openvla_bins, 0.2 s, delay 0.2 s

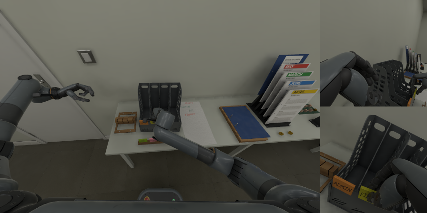R -39 85 688, -24 59 77, 0 -80 61, 1, tips 16 38 123, 24 55 125, 6 56 124, -13 42 57. L -401 -54 603, 80 51 32, -44 86 -25, 22, tips 16 -27 123, 25 -66 124, 6 -66 125, -13 -40 66. Base. Head 1 48. Camera 742, 0 -67 -74

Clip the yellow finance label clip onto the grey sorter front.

128 128 128 128 128 128 0 128 128 128 128 128 128 128 128 128 128 128 128 128 128 128 128 128 128 59 128 128 128 128 128 128 128 128 128 128 128 128 128 128 128 128 128
